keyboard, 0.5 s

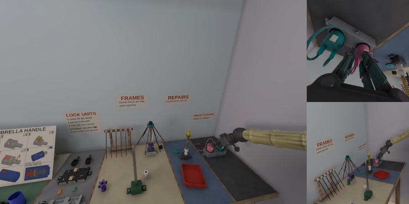R 490 592 675, -23 81 54, -92 0 -39, 20. Base. Camera 706, 0 33 94, 100 0 0

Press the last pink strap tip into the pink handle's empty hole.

> d4 r36 s16 k3 e5 j2
